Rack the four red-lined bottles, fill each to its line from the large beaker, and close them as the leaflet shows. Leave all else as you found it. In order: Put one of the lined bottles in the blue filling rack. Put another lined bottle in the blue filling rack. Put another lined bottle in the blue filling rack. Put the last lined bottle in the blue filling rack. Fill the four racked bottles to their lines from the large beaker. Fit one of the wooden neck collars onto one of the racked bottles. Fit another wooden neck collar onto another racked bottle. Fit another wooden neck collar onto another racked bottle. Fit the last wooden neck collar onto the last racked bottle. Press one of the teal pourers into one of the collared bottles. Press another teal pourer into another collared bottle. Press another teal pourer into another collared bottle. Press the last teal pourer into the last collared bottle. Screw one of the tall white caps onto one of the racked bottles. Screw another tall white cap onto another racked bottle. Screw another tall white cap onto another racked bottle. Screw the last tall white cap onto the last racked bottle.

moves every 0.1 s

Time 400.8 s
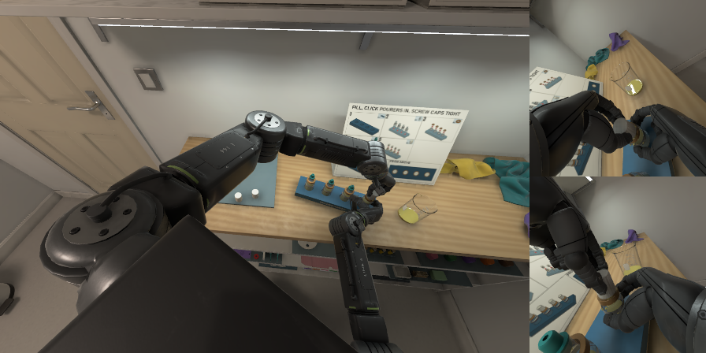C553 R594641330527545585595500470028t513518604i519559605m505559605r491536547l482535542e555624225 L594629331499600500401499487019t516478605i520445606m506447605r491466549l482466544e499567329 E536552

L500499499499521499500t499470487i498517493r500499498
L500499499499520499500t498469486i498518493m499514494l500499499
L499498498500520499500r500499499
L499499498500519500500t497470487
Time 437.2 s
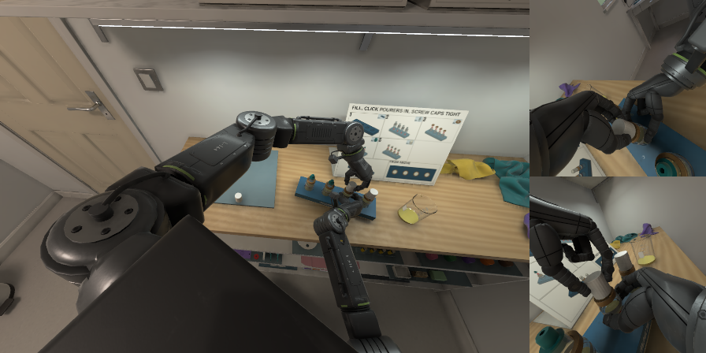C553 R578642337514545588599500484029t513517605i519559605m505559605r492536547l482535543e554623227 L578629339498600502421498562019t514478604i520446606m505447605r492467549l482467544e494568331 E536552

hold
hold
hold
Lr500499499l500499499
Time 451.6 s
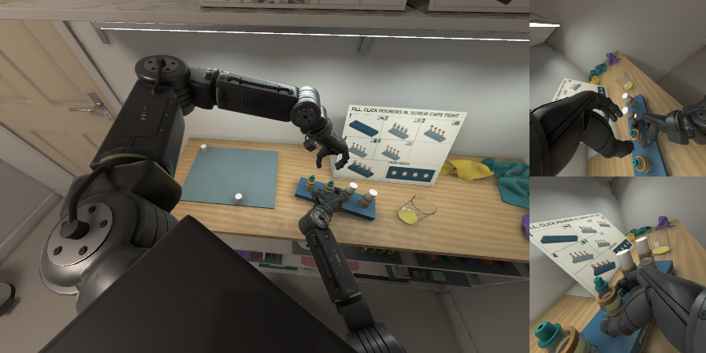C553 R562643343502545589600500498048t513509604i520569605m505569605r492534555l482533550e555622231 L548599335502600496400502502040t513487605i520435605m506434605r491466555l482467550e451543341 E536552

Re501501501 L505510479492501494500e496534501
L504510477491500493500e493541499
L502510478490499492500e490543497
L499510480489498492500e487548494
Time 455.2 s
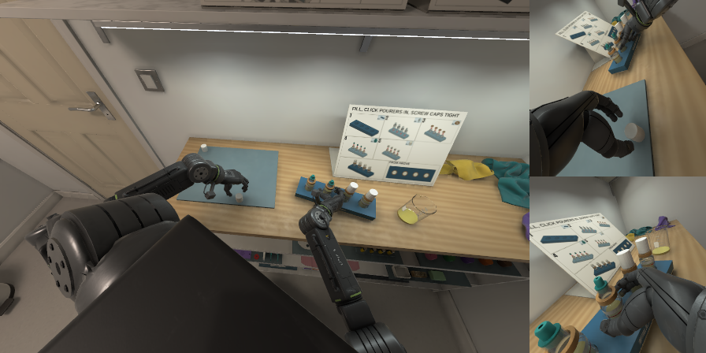C553 R562643343502545589600500498048t513509604i520569605m505570605r492534555l482533550e555622232 L474641341501600500411501455040t513487605i520435605m506434605r491466555l482467550e398593281 E536552

hold
hold
Rm500502500 L501499499
hold
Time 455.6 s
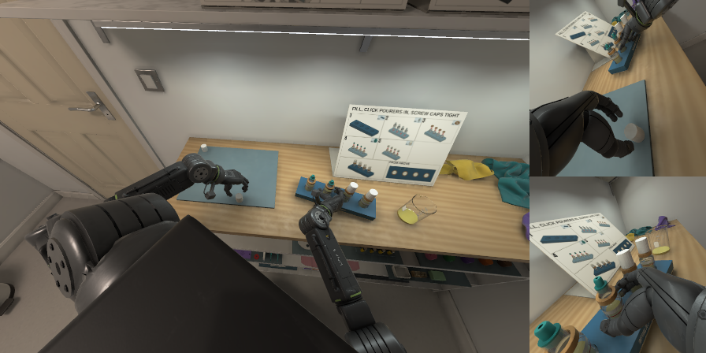C553 R562643343502545589600500498048t513509604i520569605m506569605r492534555l482533550e555622231 L474641340501600500411501455040t513487605i520435605m506434605r491466555l482467550e398593281 E536552

hold
hold
L502506498
L503512498
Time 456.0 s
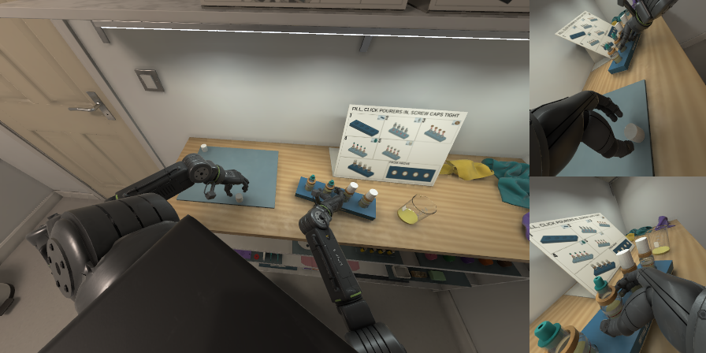C553 R562643343502545589600500498048t513509604i520569605m505569605r492534555l482533550e555622232 L475641340501600500411500455040t513487605i520435605m506434605r491466555l482467550e399593282 E536552

L504519497
Rm500503500 L503521498
L502519498500500501500
L501513499
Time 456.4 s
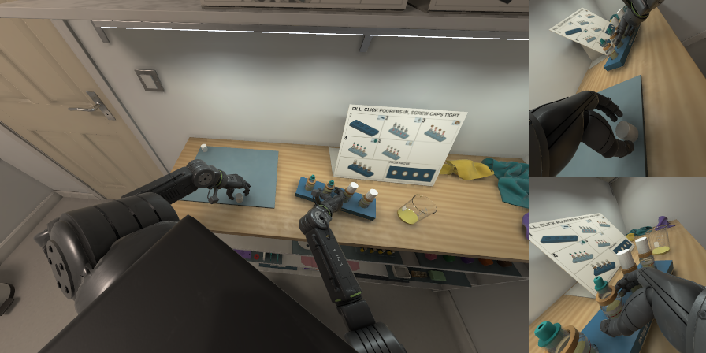C553 R562643343502545589600500498048t513509604i520569605m505570605r492534555l482533550e555622232 L475648340500600500411500455040t513487605i520435605m506434605r491466555l482467550e400595281 E536552

hold
hold
hold
L500500498
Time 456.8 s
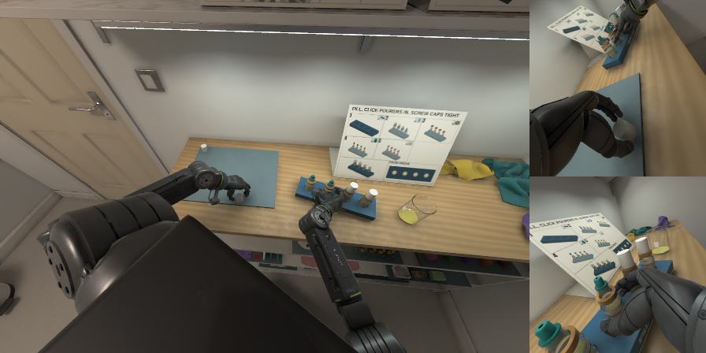C553 R562643343502545589600500498048t513509604i520569605m505570605r492534555l482533550e555622232 L475649340500600500411500455040t513487605i520435605m506434605r491466555l482467550e401596281 E536552

hold
hold
R502500500
R503500500499500501500m500502501e505498503 L501499499
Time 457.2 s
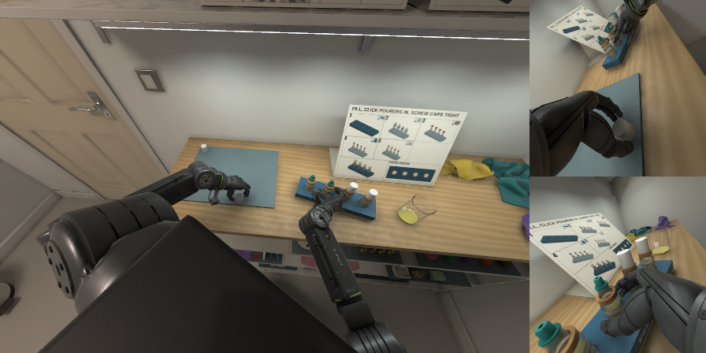C553 R562643343502545589600500498048t513509604i520569605m505570605r492534555l482533550e555622232 L475649340500600500411500455040t513487605i520435605m506434605r491466555l482467550e401596281 E536552

Re506498503
hold
R502500500500500500500
R502500500
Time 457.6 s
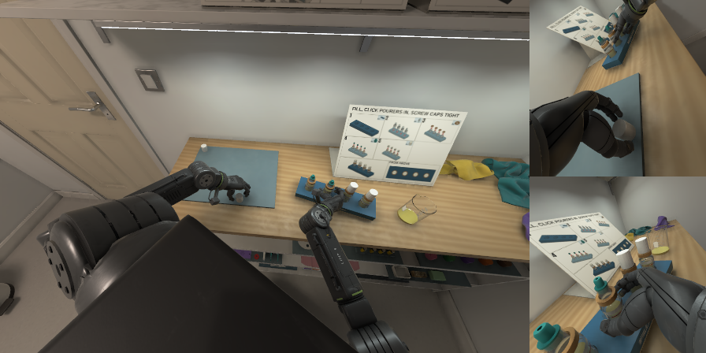C553 R563643343502546589600500497048t513509604i520569605m506569606r492534555l482533550e556621232 L476649340500600500411500455040t513487605i520435605m506434605r491466555l482467550e401596281 E536552

Rm499503499
hold
Rt500503500i500497500m500498499 Lt500497500i500503500m500503500
Rt500505500i500495500m500495500 Lt500495500i500505500m500505500
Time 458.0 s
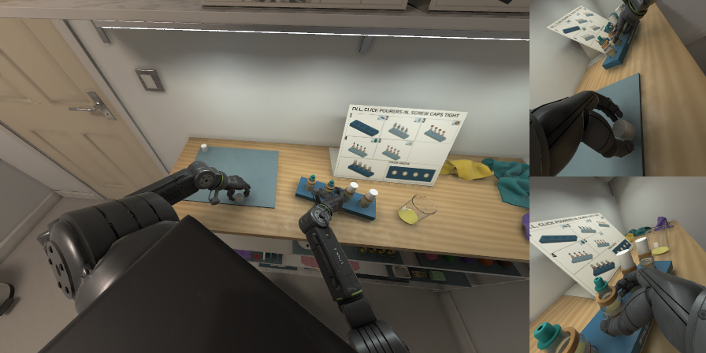C553 R563642343503546589600500497046t513509604i520569605m505568605r492534555l482533550e556621233 L476649340500600500411500455039t513487605i520435605m506435605r491466555l482467550e401596281 E536552

Rt500505500i500495500 Lt500495500m500505500
Rt500505500i500495500m500495500 Lt500495500i500505500m500505500
Rt500504500i500495500m500495500 Lt500496500i500505500m500505500
Rt499504500i500495500m500495500 Lt500496500i500505500m500505500
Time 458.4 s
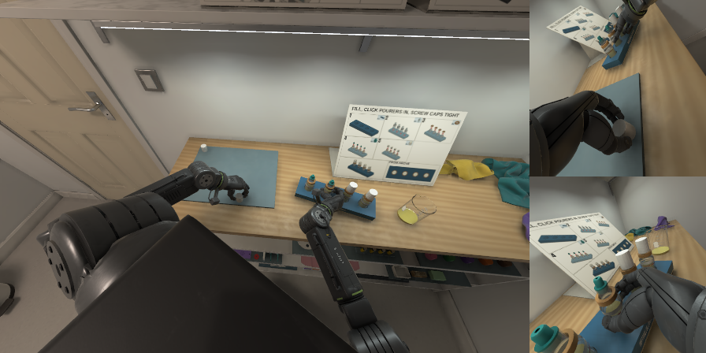C553 R563643343502546589600500497034t513515604i520562605m505561605r492534555l482533550e556621232 L475649340500600500411500455027t513481605i520442605m506441605r491466555l482467550e400596281 E536552

Rt499499500i500495500m500495500 Lt500496500i500505500m500505500
Rt500501500i499500500m500499500 Lt500495500i500505500m500505500
Rt501513498i499496499m500496498r500500499l500500499 Lt500498500i500501500m500501500
Rt502525494i499491498m500491497r500500497l500500498 Lt501487496i499505498m499505497r500500499l500500499
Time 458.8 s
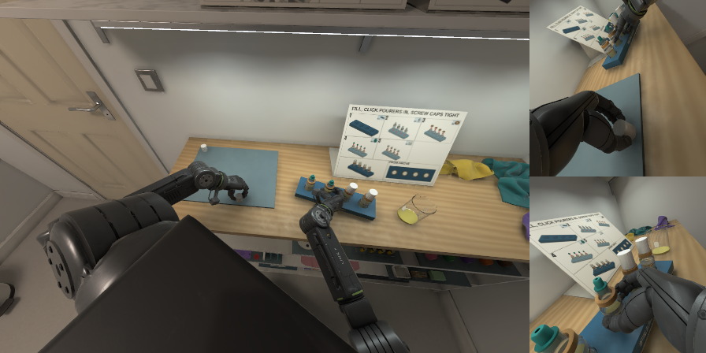C553 R563643343502546589600500498032t513515605i520560605m505559605r492534555l482533550e556621232 L475649340500600500411500455022t513480605i520445606m506445606r491466555l482467550e400596281 E536552

Rt503531490i499486496m500487495l501500498 Lt502476491i499510496m499510495r500500497l501500498
Rl501500498 Lt503470488i498514495m499514494
Rt503529490i498484496m499484494r500500498l501500498 L500498499t503472489l501500498
Rr500500498l500500498 L500489499i498515495m500515494r500500498l500500498
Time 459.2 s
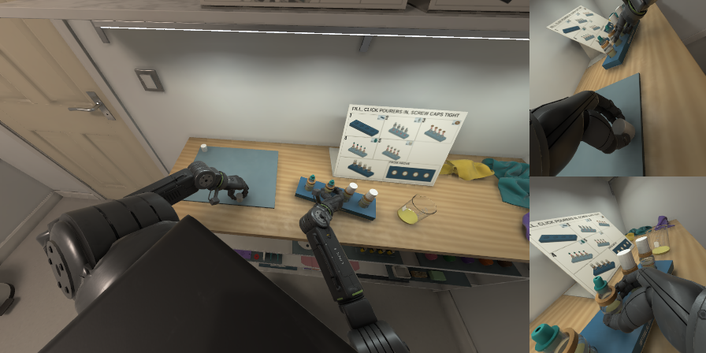C553 R563643343502546589600500498029t513518604i520559605m506559605r492534552l483533547e556621232 L475649340500600500411500455019t513477604i520445605m505445605r492466552l482467548e400596281 E536552

Rr500500498l500500498 L501478499r500500498
L505464500r500500498l500500498
Rr499500498l500500498 L511454501
L522447505r500500498l501499498
